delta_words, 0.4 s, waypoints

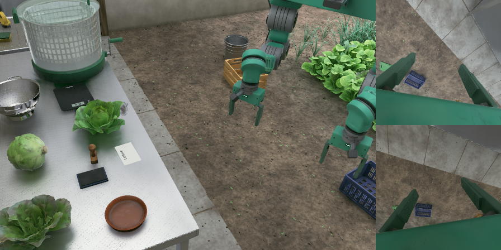R 251 821 1075, 0 100 0, -83 0 56, 104. L 540 819 813, 0 100 0, -83 0 56, 104. Base. Camera 1040, 2 63 78, 100 -4 0

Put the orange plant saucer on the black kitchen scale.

R near 1 tipaway 0 L near 1 tipaway 0 B530413639
